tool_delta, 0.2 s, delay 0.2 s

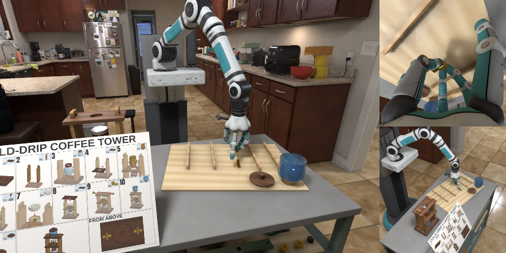R 198 442 858, 0 100 0, 100 0 -5, 8, tips 0 -13 145, 91 -29 144, 6 9 146, -7 10 145, -91 -29 144. Base. Camera 502, -1 37 93, 100 2 0

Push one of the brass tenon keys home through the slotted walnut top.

R476432451500500518492t500514491i499501501m492489492r506490493l501500500 B500500500
